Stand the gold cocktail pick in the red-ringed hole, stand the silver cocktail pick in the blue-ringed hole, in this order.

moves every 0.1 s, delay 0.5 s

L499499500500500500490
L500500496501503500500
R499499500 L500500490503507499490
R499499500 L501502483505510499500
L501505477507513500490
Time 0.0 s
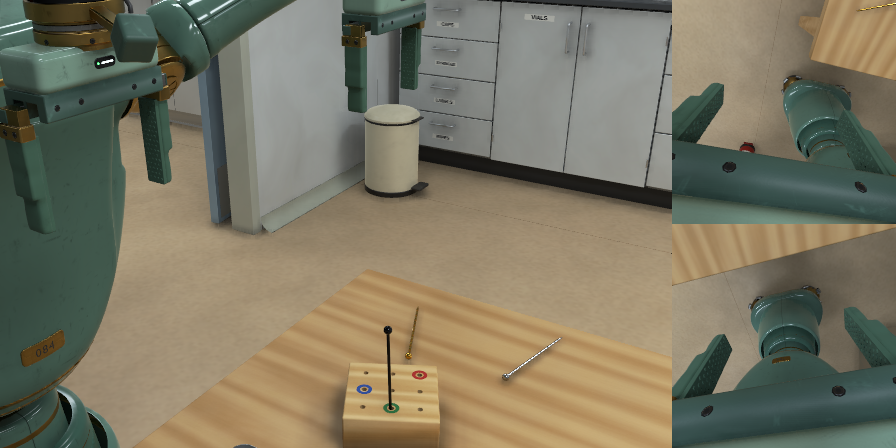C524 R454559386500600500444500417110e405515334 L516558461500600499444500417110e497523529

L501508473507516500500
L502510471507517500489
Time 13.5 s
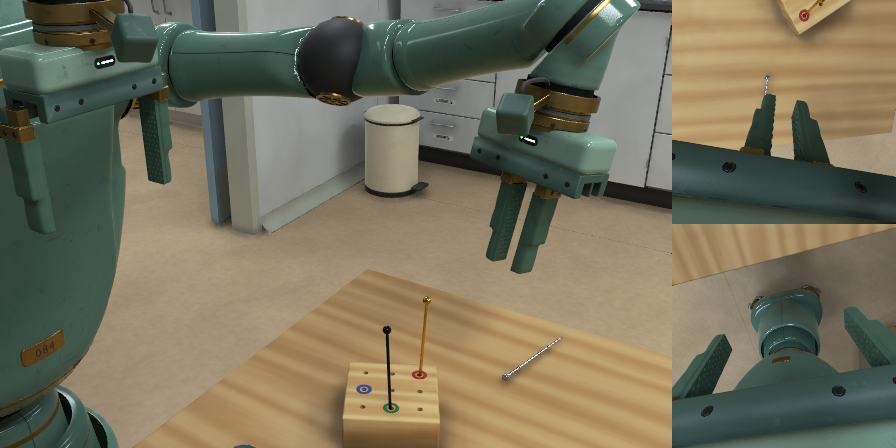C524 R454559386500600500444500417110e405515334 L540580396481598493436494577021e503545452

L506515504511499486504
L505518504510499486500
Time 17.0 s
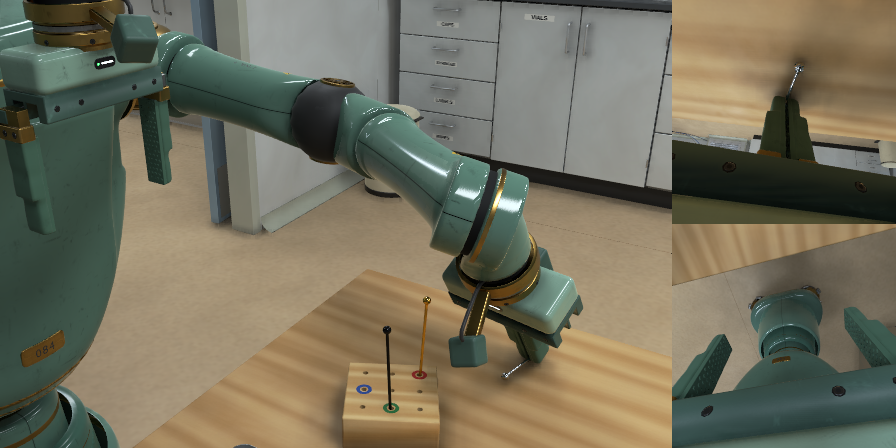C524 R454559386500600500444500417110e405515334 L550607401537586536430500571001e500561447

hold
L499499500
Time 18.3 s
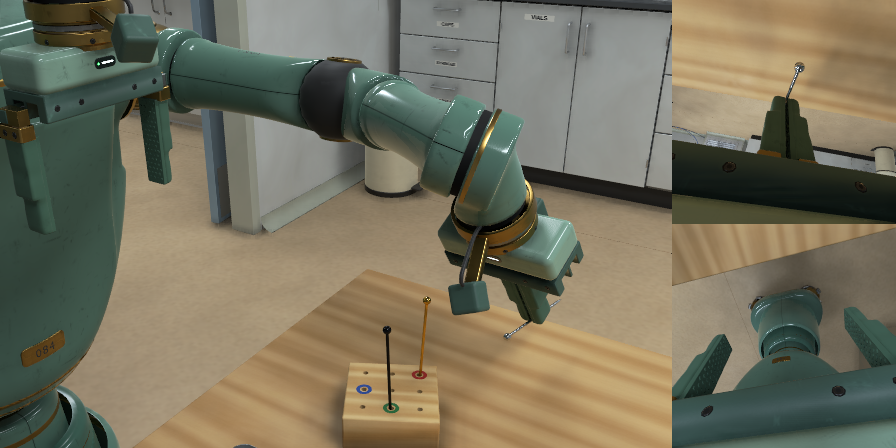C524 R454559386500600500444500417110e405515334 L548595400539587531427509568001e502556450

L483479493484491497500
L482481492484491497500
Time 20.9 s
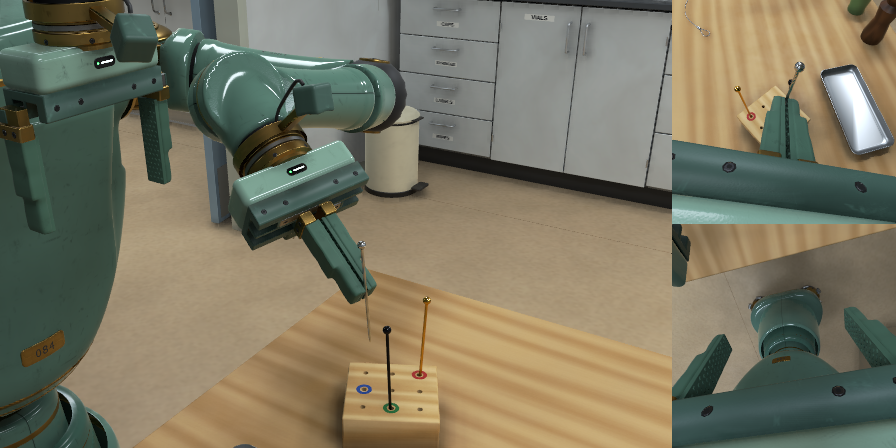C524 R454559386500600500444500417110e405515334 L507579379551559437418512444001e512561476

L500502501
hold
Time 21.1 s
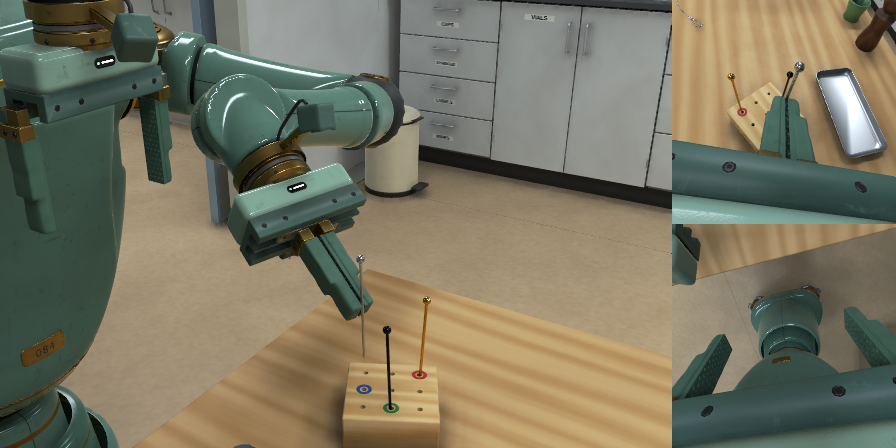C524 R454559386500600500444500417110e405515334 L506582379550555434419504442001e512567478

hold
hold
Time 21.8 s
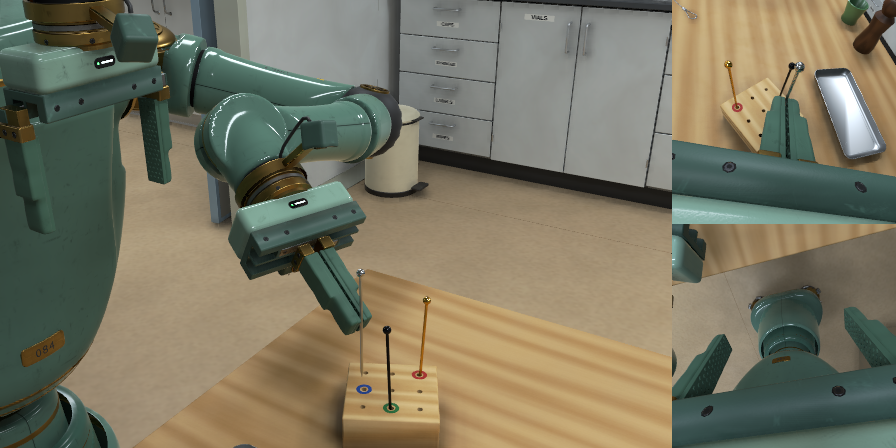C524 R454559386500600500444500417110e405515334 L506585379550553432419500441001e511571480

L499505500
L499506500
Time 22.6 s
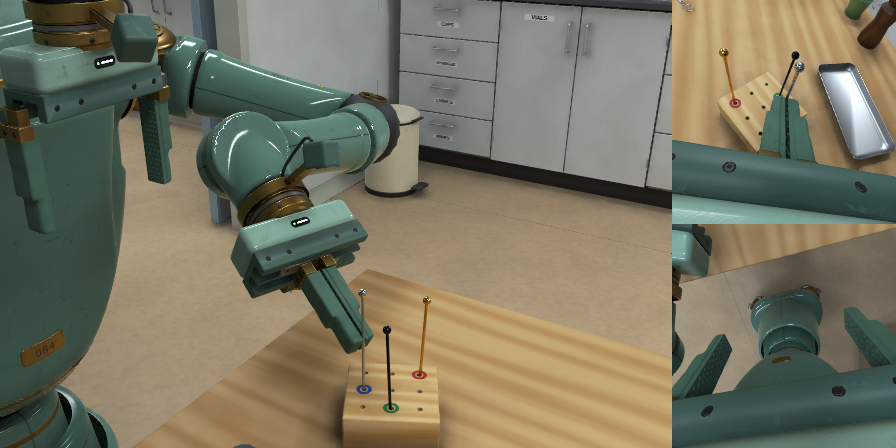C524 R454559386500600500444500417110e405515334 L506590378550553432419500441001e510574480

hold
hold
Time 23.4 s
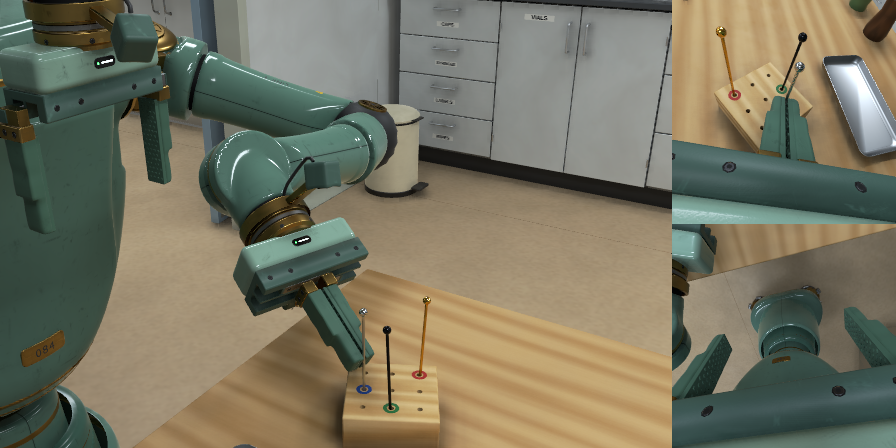C524 R454559386500600500444500417110e405515334 L507594378550553432419500441001e510577481

L493486510
L490481514
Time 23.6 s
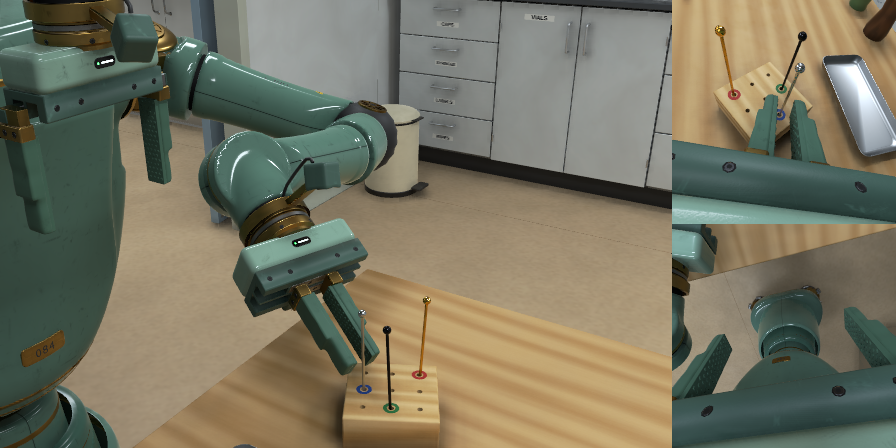C524 R454559386500600500444500417110e405515334 L507594378550553432419500441014e510577481

L488475517500500500519
L486469519e505479504
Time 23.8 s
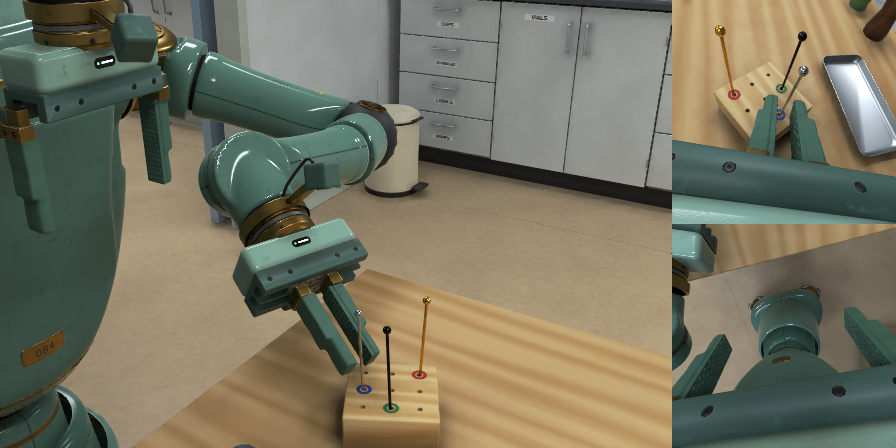C524 R454559386500600500444500417110e405515334 L506594378550553432419500441014e510577481

L485465520500500500523
L485464520
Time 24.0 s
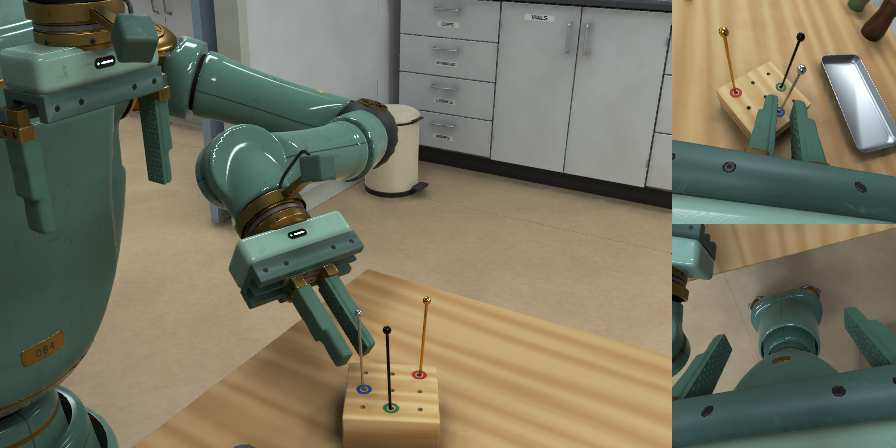C524 R454559386500600500444500417110e405515334 L505592380550553432419500441014e510576481

L487468518501499500518
L489474515
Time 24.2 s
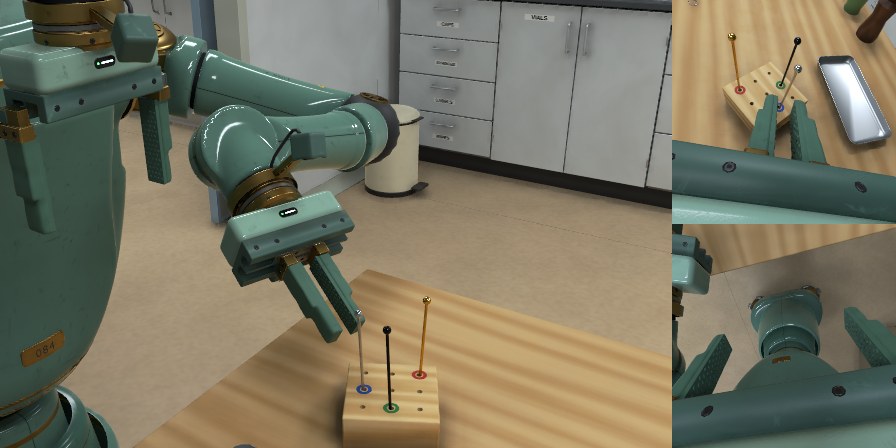C524 R454559386500600500444500417110e405515334 L503588384550553432419500441015e511575482

L492482510
L497492505
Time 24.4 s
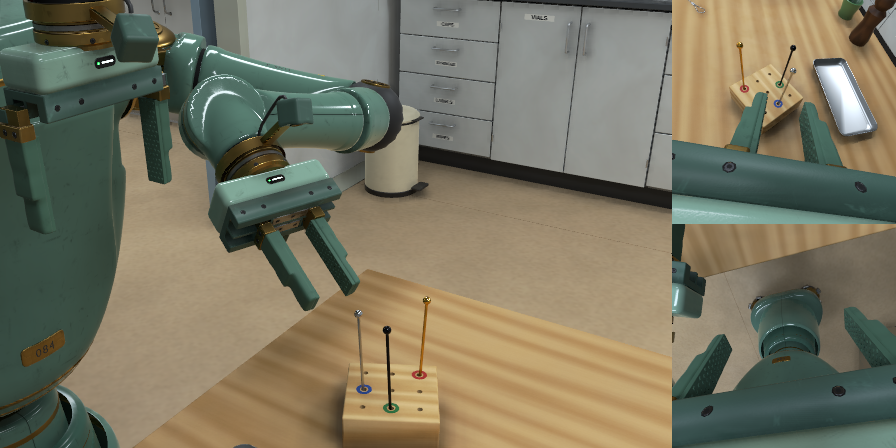C524 R454559386500600500444500417110e405515334 L500580388550553431419500441048e512570484

hold
L500499500
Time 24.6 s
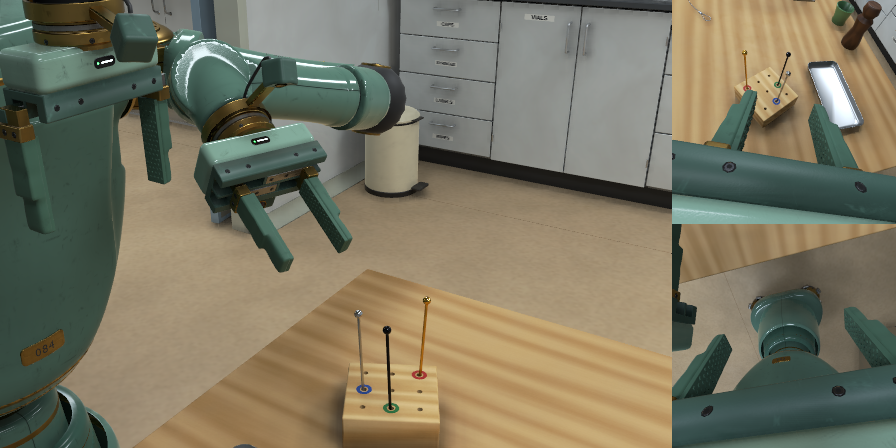C524 R454559386500600500444500417110e405515334 L497573392550553431419500441066e513565484

hold
hold
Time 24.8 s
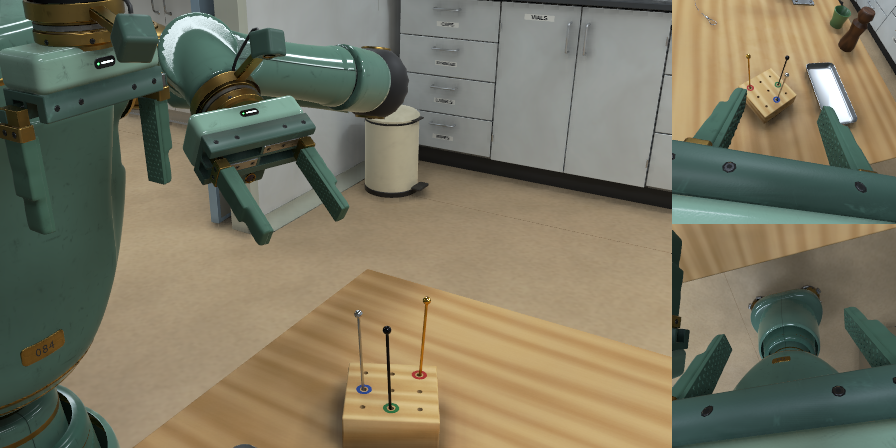C524 R454559386500600500444500417110e405515334 L494568395550553432419501441070e513560484

hold
hold
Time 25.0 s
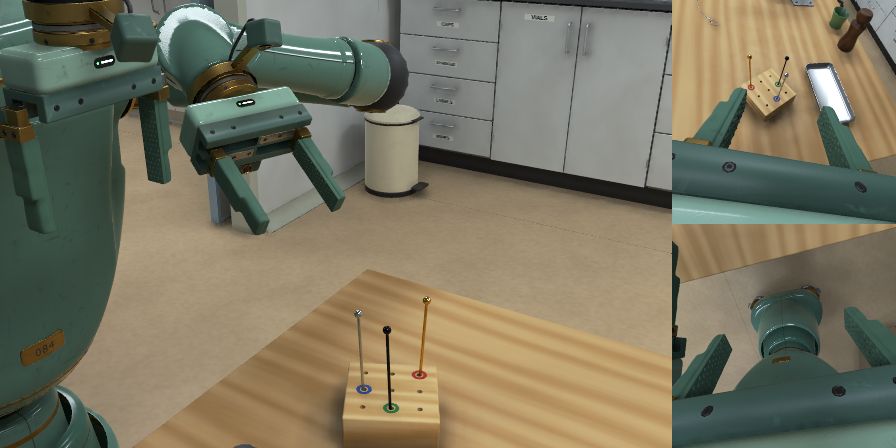C524 R454559386500600500444500417110e405515334 L494567396550553432419501441070e513558485

hold
hold
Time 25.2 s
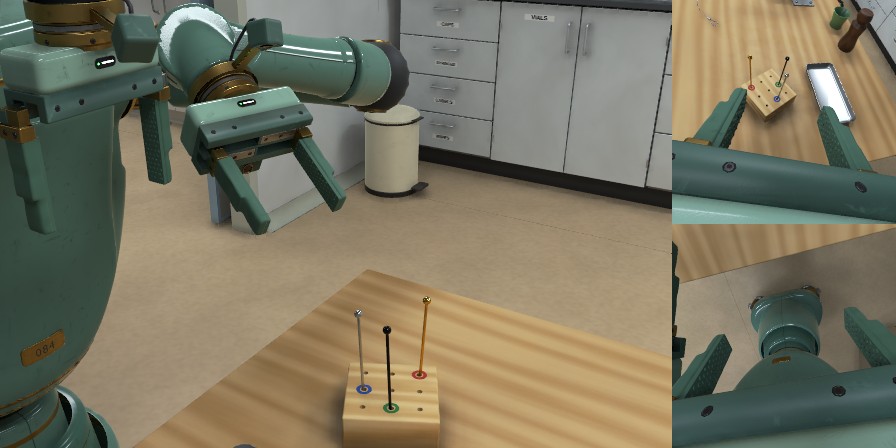C524 R454559386500600500444500417110e405515334 L494567396550554432419501441070e513558485

hold
hold
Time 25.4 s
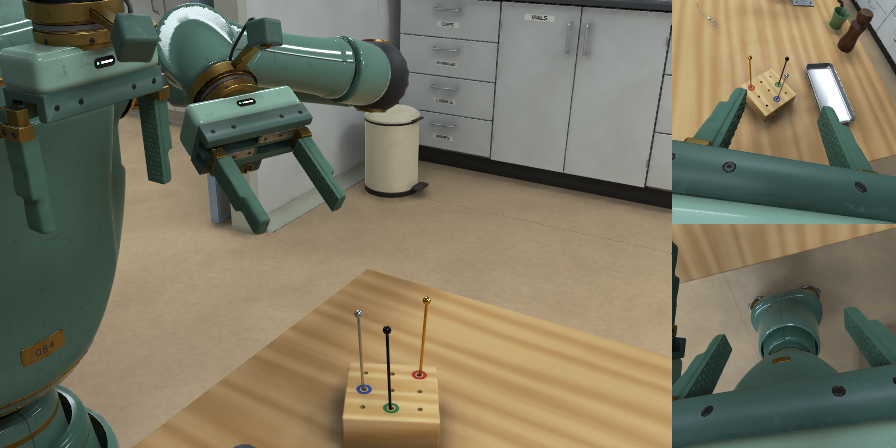C524 R454559386500600500444500417110e405515334 L494567396550554432419501441070e513557485

hold
hold
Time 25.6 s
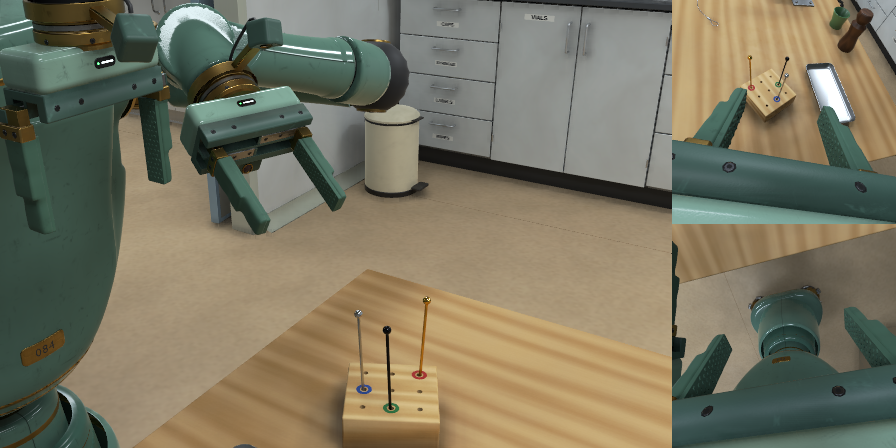C524 R454559386500600500444500417110e405515334 L494567396550554432419501441070e513557485

hold
hold
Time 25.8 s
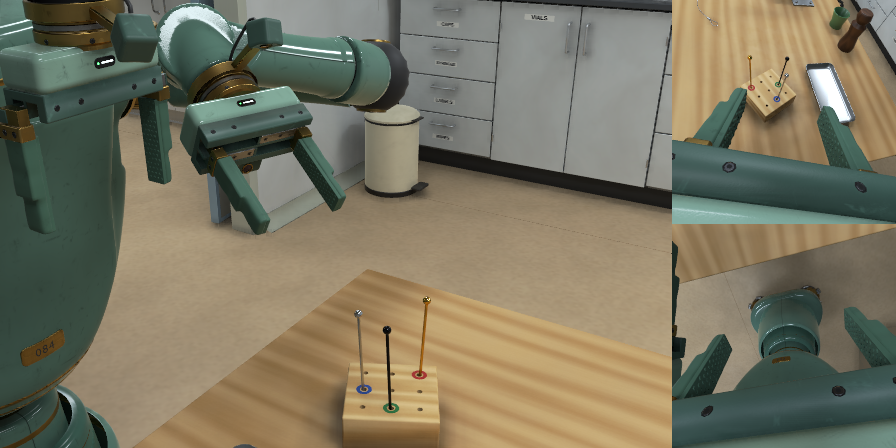C524 R454559386500600500444500417110e405515334 L494567396550554432419501441070e513557484

done
